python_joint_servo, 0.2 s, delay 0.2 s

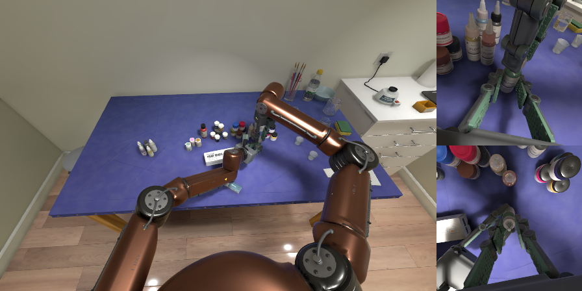R joints 61 76 -36 96 87 -101 -143, 641 -473 97, 1 0 -100, -9 -100 0, 23. L joints 97 -5 -99 57 28 -14 -106, 639 -467 32, 35 -79 -50, -91 -41 0, 28. Torso joints 239. Camera 191 -32 780, 57 -26 -78, -41 -91 0
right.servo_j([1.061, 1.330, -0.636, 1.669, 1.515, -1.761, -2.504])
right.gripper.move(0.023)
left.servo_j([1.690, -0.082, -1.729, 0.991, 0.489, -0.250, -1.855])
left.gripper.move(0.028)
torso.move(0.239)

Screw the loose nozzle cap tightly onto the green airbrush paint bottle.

right.servo_j([1.060, 1.330, -0.639, 1.670, 1.516, -1.756, -2.851])
right.gripper.move(0.017)
left.servo_j([1.693, -0.082, -1.732, 0.990, 0.494, -0.248, -1.855])
left.gripper.move(0.022)
